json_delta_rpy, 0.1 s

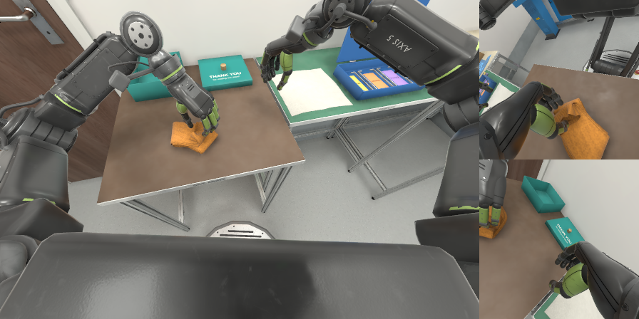R 524 -82 133, 0 1 -100, 74 68 1, 34, tips 15 22 124, 21 71 126, 4 72 125, -12 72 122, -28 74 109. L 399 133 66, 6 14 -99, 38 91 15, 32, tips 15 -23 124, 21 -71 125, 4 -70 125, -12 -71 122, -28 -73 109. Base. Camera 90 2 415, 51 2 -86, 3 -100 0

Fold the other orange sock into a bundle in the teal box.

{"left": {"position": {"x": -0.1, "y": -1.0, "z": 6.7}, "rotation": {"roll": -2.9, "pitch": 1.2, "yaw": 0.0}, "grip": 0.35}}
